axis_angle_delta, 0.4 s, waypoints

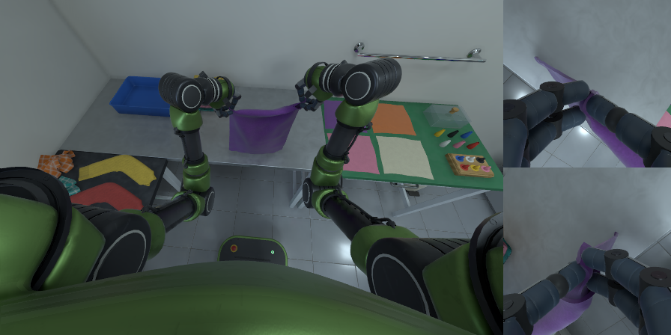R 561 -123 392, 45 9 -89, -57 -74 -36, 0, tips 0 -9 145, 12 4 146, -12 6 146. L 561 123 341, 45 -9 -89, 56 -74 36, 0, tips 0 8 143, 12 -7 145, -12 -7 145. Base. Head 5 62. Camera 98 6 784, 46 4 -88, 9 -100 0

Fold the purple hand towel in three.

right position: 0.0 0.0 0.0; gripper: 0.0; thumb: 0.0 1.6 -0.8; index: 0.0 -1.2 -0.6; middle: 0.0 -1.3 -0.6
left position: 0.0 0.0 0.0; thumb: 0.0 -0.8 -0.4; index: 0.0 0.6 -0.3; middle: 0.0 0.7 -0.3
base: 0.0 0.0 0.0
